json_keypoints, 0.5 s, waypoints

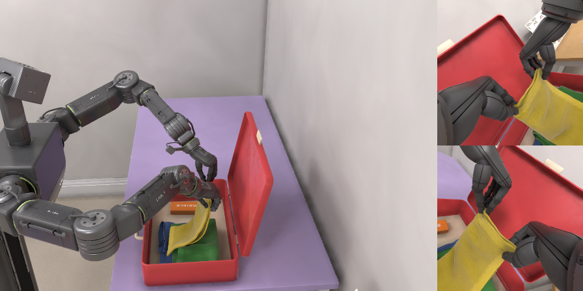R 605 -48 217, 6 16 -99, 90 41 12, 2, tips 13 33 104, 17 49 106, 3 48 105, -11 41 102, -23 43 92. L 604 50 238, 6 -16 -98, -91 39 -12, 0, tips 13 -32 105, 17 -44 106, 2 -40 106, -10 -39 102, -24 -40 92. Base. Camera 585 -1179 1097, 4 86 -51, 100 -4 0
{"right": {"points": [598.0, -67.8, 335.5, 594.8, -53.1, 215.9, 614.8, -43.9, 218.6], "thumb": [13.0, 33.4, 103.6], "index": [17.0, 49.0, 106.0], "middle": [3.1, 47.5, 105.3], "ring": [-10.6, 40.8, 102.0], "little": [-23.0, 42.6, 92.2]}, "left": {"points": [596.6, 69.0, 356.0, 594.9, 53.6, 236.6, 613.1, 45.7, 239.0], "thumb": [12.8, -32.1, 104.9], "index": [17.1, -43.6, 105.9], "middle": [1.8, -39.6, 105.8], "ring": [-10.4, -38.5, 102.4], "little": [-23.6, -40.4, 92.0]}, "base": [0.0, 0.0, 0.000]}

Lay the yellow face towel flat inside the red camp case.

{"right": {"points": [616.8, -69.7, 319.8, 617.0, -52.8, 200.6, 634.9, -44.5, 203.4], "thumb": [14.9, 53.2, 94.6], "index": [16.6, 34.0, 100.0], "middle": [3.7, 40.6, 102.1], "ring": [-10.6, 41.7, 102.0]}, "left": {"points": [615.2, 69.9, 340.3, 616.1, 53.0, 221.1, 634.2, 45.1, 224.0], "thumb": [15.5, -57.3, 93.3], "index": [16.1, -28.0, 99.0], "middle": [3.8, -32.1, 101.7], "ring": [-10.4, -39.1, 102.4]}, "base": [0.0, -0.7, 0.000]}
